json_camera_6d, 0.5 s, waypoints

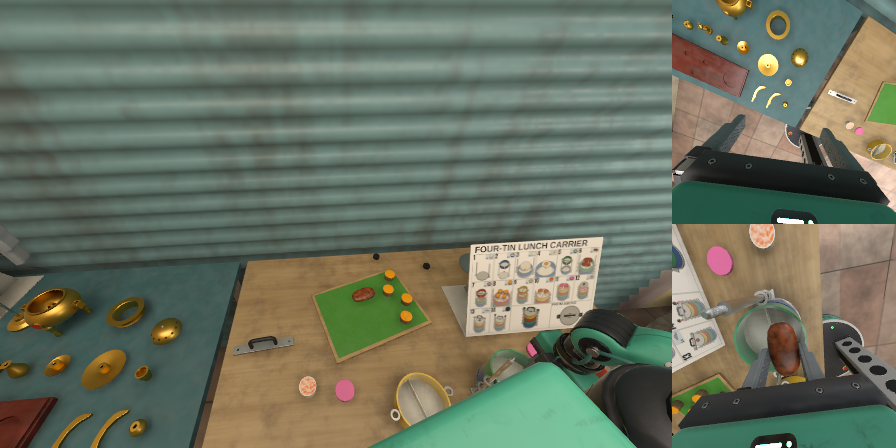R 456 351 563, -1 76 65, 9 65 -76, 42. L -548 62 371, 0 77 64, 94 -22 26, 110. Base. Head -20 40. Camera 788, 0 -76 -65
{"right": {"position": [0.456, 0.351, 0.563], "rotation": [0.996, -0.051, 0.075, 0.090, 0.646, -0.758], "gripper": 0.042}, "left": {"position": [-0.548, 0.062, 0.371], "rotation": [-0.342, -0.605, 0.719, 0.940, -0.221, 0.261], "gripper": 0.110}, "base": [0.000, 0.000, 0.000], "head": [-0.348, 0.699]}

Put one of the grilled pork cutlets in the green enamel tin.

{"right": {"position": [0.456, 0.358, 0.568], "rotation": [0.996, -0.052, 0.074, 0.090, 0.646, -0.758], "gripper": 0.037}, "left": {"position": [-0.548, 0.063, 0.370], "rotation": [-0.342, -0.605, 0.719, 0.940, -0.221, 0.261], "gripper": 0.110}, "base": [0.000, 0.000, 0.000], "head": [-0.347, 0.700]}
